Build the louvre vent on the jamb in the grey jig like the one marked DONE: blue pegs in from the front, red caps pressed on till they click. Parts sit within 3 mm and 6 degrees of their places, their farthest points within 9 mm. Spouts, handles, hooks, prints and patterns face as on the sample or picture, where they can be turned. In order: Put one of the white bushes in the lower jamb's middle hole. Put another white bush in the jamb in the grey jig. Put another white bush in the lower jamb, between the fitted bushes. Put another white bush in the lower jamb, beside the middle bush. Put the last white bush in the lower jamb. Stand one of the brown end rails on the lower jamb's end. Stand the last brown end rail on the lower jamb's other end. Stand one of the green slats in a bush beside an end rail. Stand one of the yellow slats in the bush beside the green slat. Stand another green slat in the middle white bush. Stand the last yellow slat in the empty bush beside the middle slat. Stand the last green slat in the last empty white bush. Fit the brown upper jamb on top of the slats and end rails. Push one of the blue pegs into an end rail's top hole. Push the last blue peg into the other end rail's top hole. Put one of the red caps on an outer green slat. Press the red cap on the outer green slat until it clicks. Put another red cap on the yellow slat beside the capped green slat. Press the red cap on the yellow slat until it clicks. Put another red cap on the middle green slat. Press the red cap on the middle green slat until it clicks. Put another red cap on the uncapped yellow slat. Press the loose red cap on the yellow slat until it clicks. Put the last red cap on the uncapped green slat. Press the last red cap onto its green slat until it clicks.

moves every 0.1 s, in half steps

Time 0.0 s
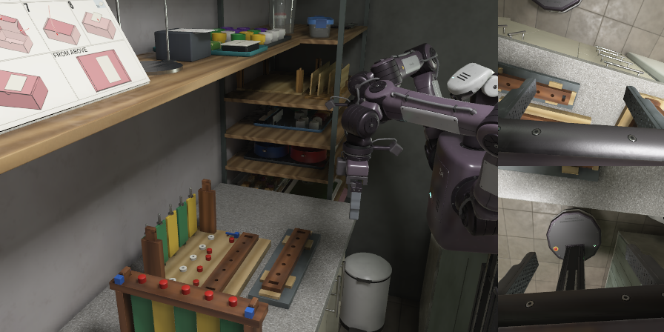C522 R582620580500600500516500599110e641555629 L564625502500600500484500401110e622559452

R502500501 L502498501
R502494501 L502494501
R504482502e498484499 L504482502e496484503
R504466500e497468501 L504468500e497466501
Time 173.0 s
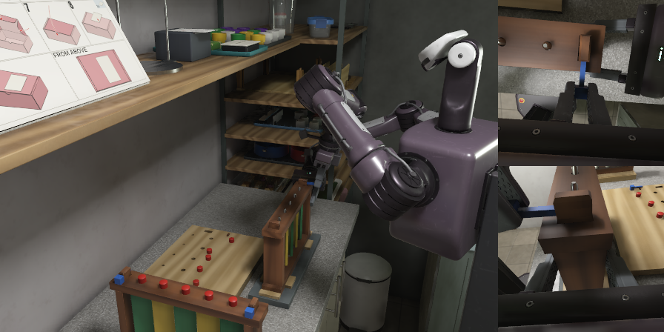C522 R544666591469540414406501535055e637600619 L556649589482598507536500593015e542555518

L494498499
hold
hold
L488498501
L480498504
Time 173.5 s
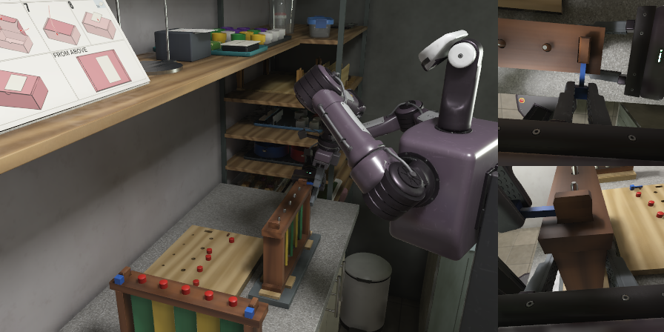C522 R544666591469540414406502535055e637600619 L555649589482598507536500593015e542555518

R503498495 L472496506
L467496508
L464498509
L464498509
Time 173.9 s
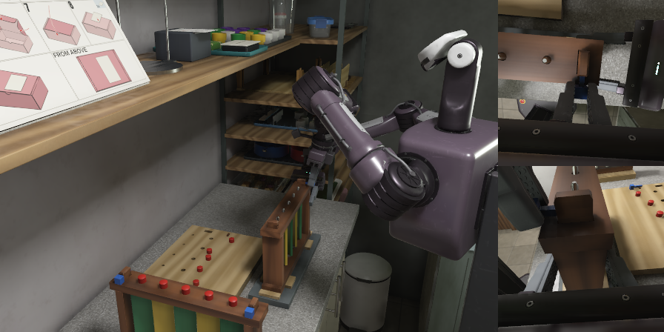C522 R543666591469540414406503535055e636600619 L551649590483598506536500593015e541556518

L467498508
L472498506
L483498503
L495498497
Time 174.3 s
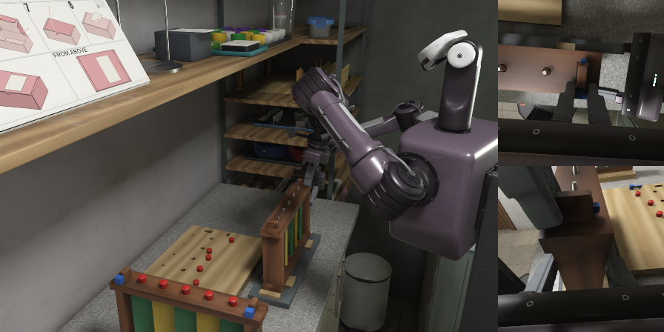C522 R543666591469541414406502535055e636600619 L548649592482598506536500593015e541556518

L502498496
L503498495
L502498496
L502498496
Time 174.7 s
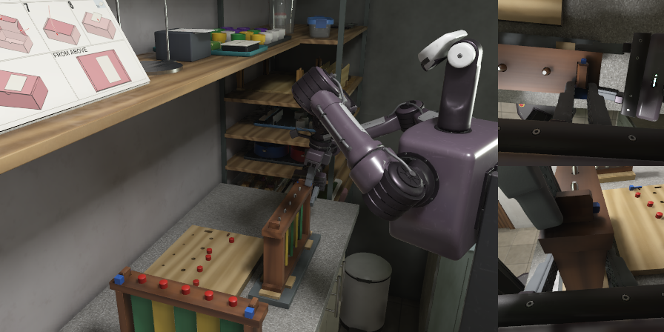C522 R544666591468541414406500535055e638600619 L549649591481598507536500593015e541556518

hold
hold
R502498496500500500523 L500496496500500500510
L500496496500500500509
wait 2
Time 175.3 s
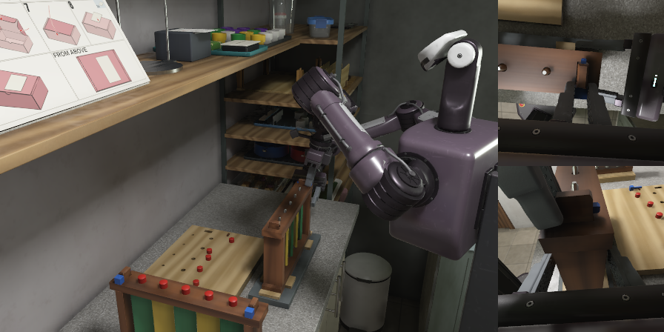C522 R544666591468540414406500535072e638600620 L549649591481598507536500593019e541556518

R500498496
hold
R501498498 L500498496
R507496512503500499500 L501484498
